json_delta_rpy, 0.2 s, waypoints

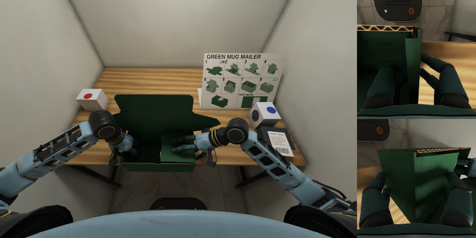R 332 -31 873, 0 69 -73, 0 73 69, 112, tips 19 -66 131, 19 66 131, -19 66 131, -19 -66 131. L 338 209 839, 0 -6 -100, 0 100 -6, 2, tips 18 11 129, 19 -7 130, -19 -7 130, -19 11 130. Base. Head 0 54. Camera 122 -1 1386, 58 0 -81, 0 -100 0

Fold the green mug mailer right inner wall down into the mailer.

{"right": {"position": {"x": 1.3, "y": 0.5, "z": -0.6}, "rotation": {"roll": -0.2, "pitch": 0.1, "yaw": -0.1}, "thumb": {"thumb_x": 0.0, "thumb_y": 3.0, "thumb_z": 0.0}, "index": {"index_x": 0.0, "index_y": -3.4, "index_z": 1.0}, "middle": {"middle_x": 0.0, "middle_y": -1.9, "middle_z": 0.6}, "ring": {"ring_x": 0.0, "ring_y": 3.0, "ring_z": 0.0}}, "left": {"position": {"x": -0.4, "y": -0.2, "z": -8.0}, "rotation": {"roll": -0.1, "pitch": 0.3, "yaw": 0.0}, "grip": 0.00, "thumb": {"thumb_x": 0.1, "thumb_y": -29.1, "thumb_z": -18.3}, "index": {"index_x": 0.0, "index_y": 42.5, "index_z": -38.4}, "middle": {"middle_x": 0.0, "middle_y": 40.8, "middle_z": -37.0}, "ring": {"ring_x": 0.0, "ring_y": -42.8, "ring_z": -36.1}}, "head": {"pan": 0.1, "tilt": -0.1}}
